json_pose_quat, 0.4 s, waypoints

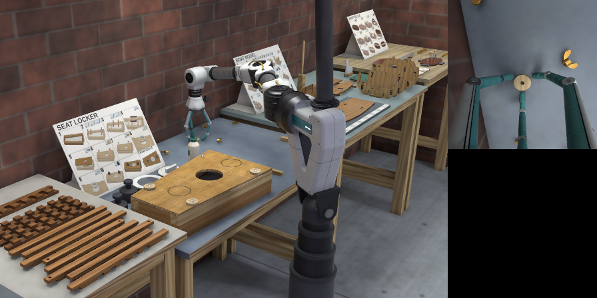R 96 -883 12, 0 0 -100, -1 100 0, 49, tips 0 -30 200, 28 16 200, -27 16 200. Base. Camera 995 1454 971, -38 -85 -37, -92 40 1
{"arm": {"position": [0.096, -0.883, 0.012], "rotation": [0.001, -0.005, 1.000, -0.001], "gripper": 0.049, "thumb": [0.000, -0.030, 0.200], "index": [0.028, 0.016, 0.200], "middle": [-0.027, 0.016, 0.200]}, "base": [0.000, 0.000, 0.000]}

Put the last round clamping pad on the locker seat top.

{"arm": {"position": [0.095, -0.883, 0.010], "rotation": [0.001, 0.000, 1.000, -0.002], "gripper": 0.022, "thumb": [0.000, -0.020, 0.200], "index": [0.020, 0.011, 0.200], "middle": [-0.020, 0.011, 0.200]}, "base": [0.000, 0.000, 0.001]}
